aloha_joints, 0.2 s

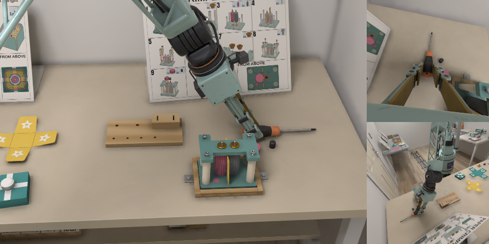R joints 42 49 93 -54 26 91, 672 -733 32, 3 -50 -87, -100 -7 0, 32. Torso joints 46. Base. Camera -322 -510 869, 77 -3 -63, -5 -100 0
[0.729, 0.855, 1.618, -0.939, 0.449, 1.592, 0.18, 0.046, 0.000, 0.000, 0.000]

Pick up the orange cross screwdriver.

[0.730, 0.832, 1.617, -0.900, 0.459, 1.540, 0.14, 0.046, 0.000, 0.000, 0.000]
